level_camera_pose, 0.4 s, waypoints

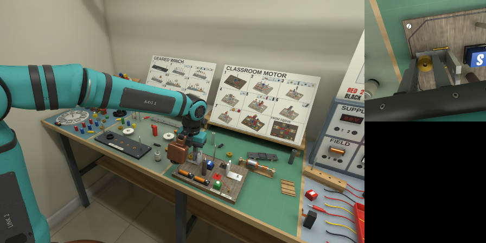R 38 521 640, 0 100 0, 90 0 -43, 25. Camera 558, 0 49 87, 100 -1 0
R510630410500600500590500457025

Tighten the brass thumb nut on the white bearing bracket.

R509630410500600500590500457040
